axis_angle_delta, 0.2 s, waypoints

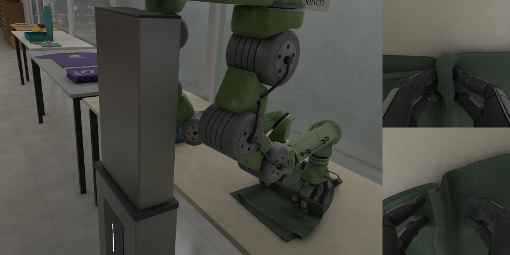R 446 -145 838, 0 0 -100, -100 -1 0, 61, tips 18 -39 147, 18 38 147, -18 38 146, -18 -38 147. L 445 27 817, 0 0 -100, 100 0 0, 2, tips 19 10 144, 18 -8 143, -18 -9 144, -18 9 144. Base. Camera -416 -685 1459, 52 76 -38, 84 -54 6

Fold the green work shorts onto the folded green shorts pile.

right position: 0.0 0.0 -0.1; rotation: -0.33 0.92 0.20 0.1; gripper: 9.2; thumb: 0.0 -1.7 0.0; index: 0.0 1.8 0.0; middle: 0.0 1.8 0.0; ring: 0.0 -1.8 0.0
left position: 0.0 0.0 -0.2; rotation: 0.94 0.34 -0.07 0.1; gripper: 0.0; thumb: 0.0 -2.7 -1.7; index: 0.0 3.7 -2.7; middle: 0.0 3.9 -2.8; ring: 0.0 -3.9 -2.9
base: 0.0 0.0 0.0
